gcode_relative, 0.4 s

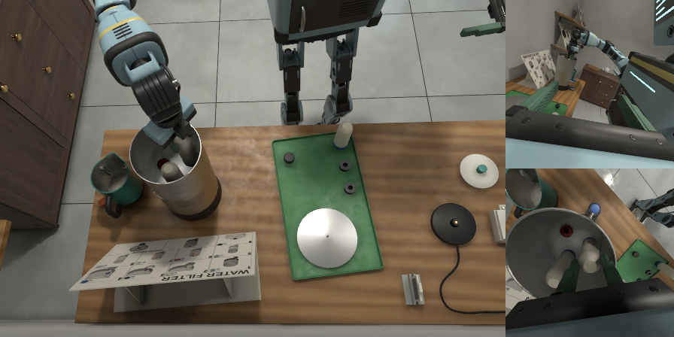R 437 -479 325, -1 -1 -100, -68 73 0, 40. L 323 181 469, -7 -99 -9, -99 6 12, 110. Base. Camera 869 -331 1148, -37 1 -93, 18 98 -6

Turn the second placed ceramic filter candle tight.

T1 G91 G1 X0.4 Y-0.3 Z4.8 A-0.2 B0.2 C-5.1 S55.3
